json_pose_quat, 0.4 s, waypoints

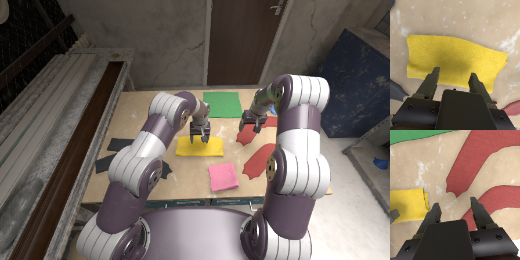R 536 -266 952, 13 0 -99, 1 -100 0, 66. L 512 -24 884, 0 0 -100, 1 -100 0, 66. Base. Head 0 52. Camera 19 -2 1600, 62 0 -79, 0 -100 0
{"right": {"position": [0.536, -0.266, 0.952], "rotation": [0.000, 0.998, 0.003, 0.067], "gripper": 0.066}, "left": {"position": [0.512, -0.024, 0.884], "rotation": [0.001, -1.000, -0.005, 0.000], "gripper": 0.066}, "base": [0.000, 0.000, 0.000], "head": [-0.001, 0.906]}

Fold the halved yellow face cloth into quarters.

{"left": {"position": [0.506, -0.026, 0.840], "gripper": 0.062}}
